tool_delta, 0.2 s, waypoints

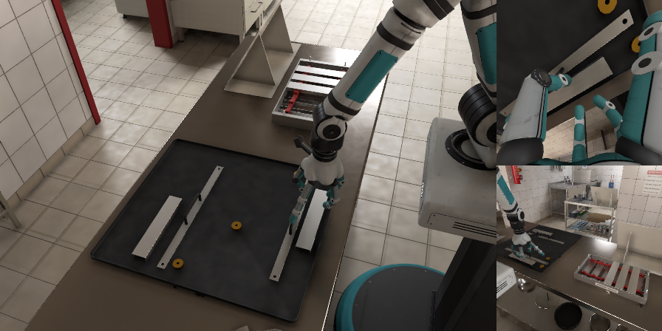R 151 867 783, -3 100 1, 93 3 -36, 50, tips 0 -33 146, 113 -36 129, 19 26 146, -19 27 147, -113 -37 129. Base. Camera 933, -3 69 72, 100 4 0

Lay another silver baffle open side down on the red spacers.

R501502519500500499499t500501500i500500500m500499500r500500500l500500500 B500500500
